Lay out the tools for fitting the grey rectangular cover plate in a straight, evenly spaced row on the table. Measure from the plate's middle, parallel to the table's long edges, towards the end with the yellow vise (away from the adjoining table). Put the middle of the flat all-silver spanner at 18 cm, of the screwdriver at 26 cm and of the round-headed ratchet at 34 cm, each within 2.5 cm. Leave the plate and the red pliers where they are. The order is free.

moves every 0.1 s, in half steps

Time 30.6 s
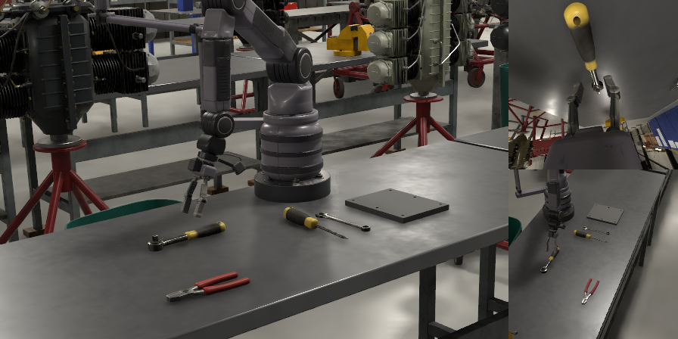C514 R461643707468591474562500421036

R490518497500508500500
R496508500
hold
R500500500500500500500
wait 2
R484506485
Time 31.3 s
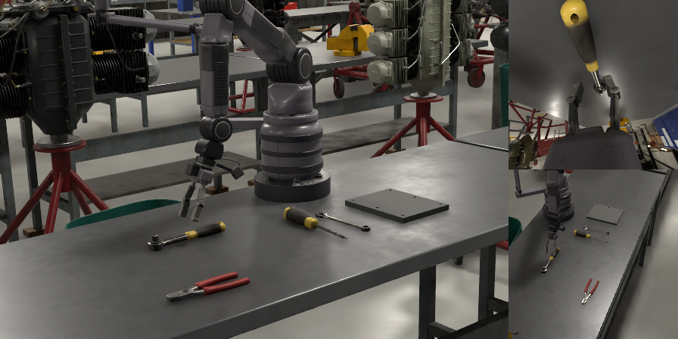C514 R461645707467591475560500420036

R466514472
R464530473500502500500
R473542478
R487540488
R497530497
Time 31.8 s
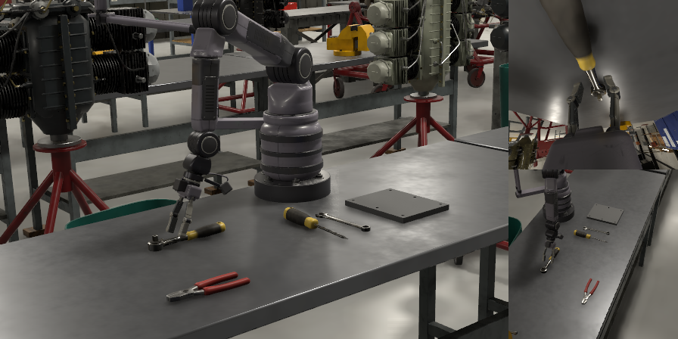C514 R453653701467591476559500419036

R500518500
R500510500
hold
hold
R500498500500500500464
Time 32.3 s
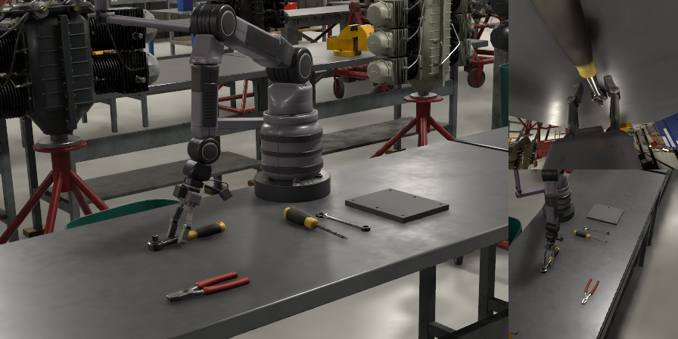C514 R453655701467591476559500419036

hold
R500500500
hold
hold
hold
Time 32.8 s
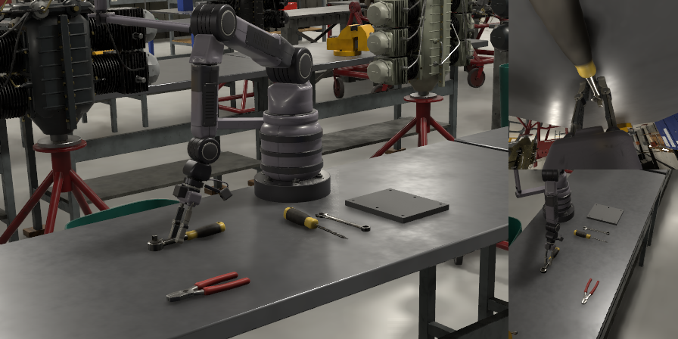C514 R453655701467591476559500419015

hold
hold
R500498500
R500486500
R500468500
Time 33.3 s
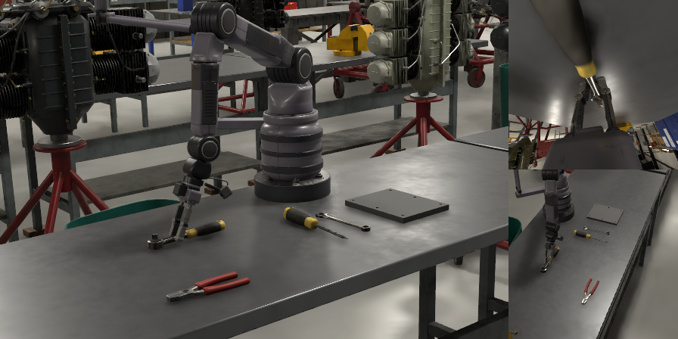C514 R453653701467591476559500419015

R500444500
R500430500
R500452500
R500482500
hold
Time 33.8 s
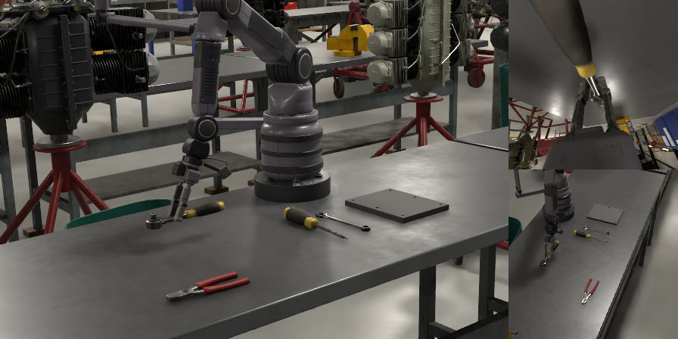C514 R453643701467591476559500419015

hold
R519500499500492500500
R536500499500482500500
R549498499500472500500
R555498499500466500500
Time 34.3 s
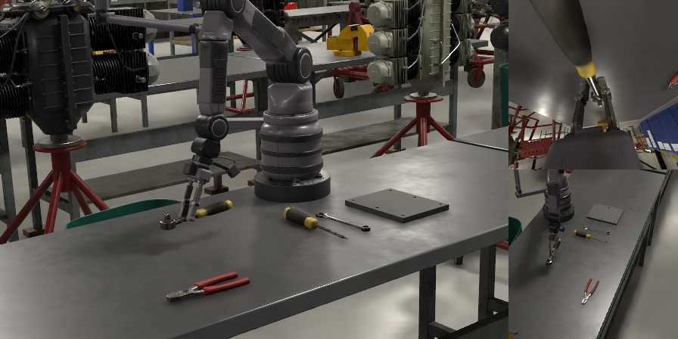C514 R462643701471591471571500429015

R559500497500462500500
R557500498500462500500
R557498498500462500500
R557498498500462500500
R559500499500462500500
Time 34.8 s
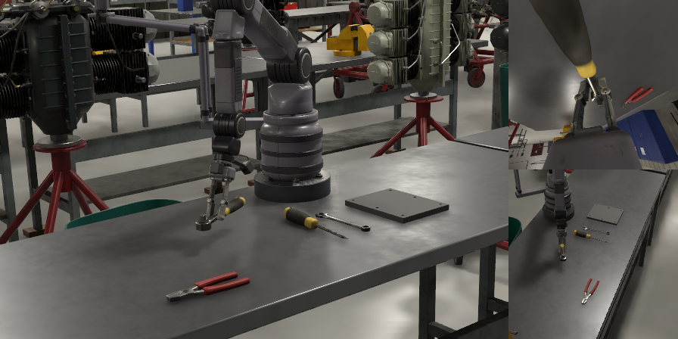C514 R477643700483591463591500459015

R559500499500462500500
R557500498500462500500
R557500498500462500500
R559500497500460500500
R558498500500462500500
